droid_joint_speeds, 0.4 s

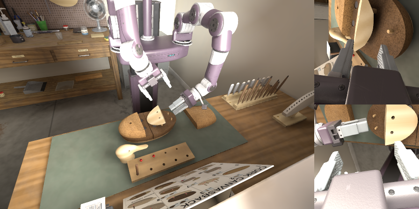R joints 5 4 53 96 50 41 -46, 382 -104 261, 2 50 -87, -2 -87 -50, 94. L joints -3 65 16 100 -87 -57 -89, 393 -16 124, -1 -84 -55, -5 55 -84, 44. Torso joints 859. Base. Camera 869 -335 644, -69 32 -65, 39 92 4

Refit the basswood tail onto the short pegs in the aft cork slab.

[0.00, 0.00, 0.00, 0.00, 0.00, 0.00, 0.00, 0.00, -0.06, 0.15, -0.01, -0.13, -0.30, -0.19, 0.09, 0.53, 0.000, 0.000, 0.000, 0.000]
